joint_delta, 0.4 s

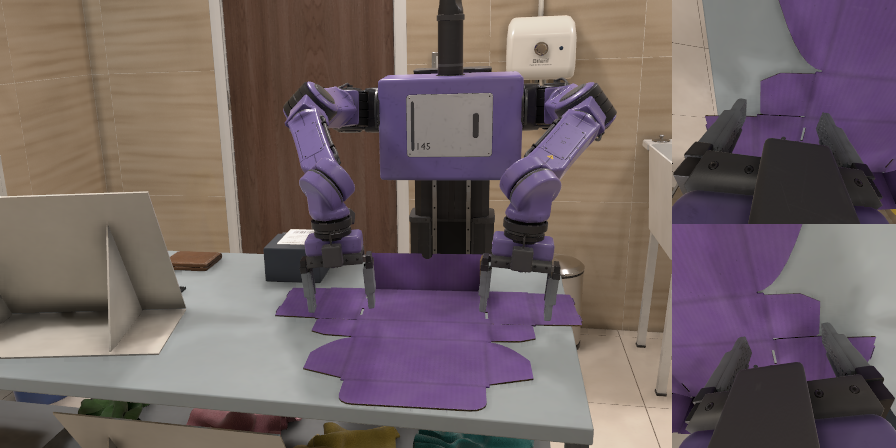R joints 101 10 43 44 -20 -81 38, 665 -165 43, 0 8 -100, 8 -99 -8, 94. L joints 97 9 55 43 -30 -85 46, 662 130 44, 0 -8 -100, -6 -99 8, 94. Torso joints 726. Base. Camera 1769 61 493, -94 -20 -26, -19 98 -4

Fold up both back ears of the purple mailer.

R454483496449497516468500 L456460494438501514484500 B500500500
